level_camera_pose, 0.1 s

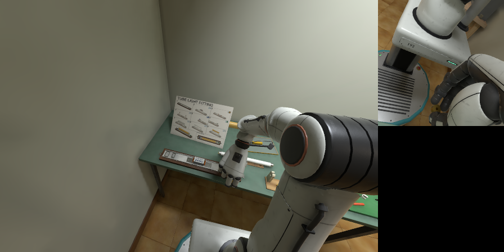R 222 654 319, 0 100 1, -53 1 -85, 11, tips 22 51 177, 34 84 178, 9 82 177, -14 57 90, -30 56 81. Base. Camera 752, 0 67 75, 100 0 0
R555664330500600501447501415011t500500500i500500500m500500500r500500500l500500500 B500500500

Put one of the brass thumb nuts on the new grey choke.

R556664330500600501447500415008t500501500i500499499 B501524501
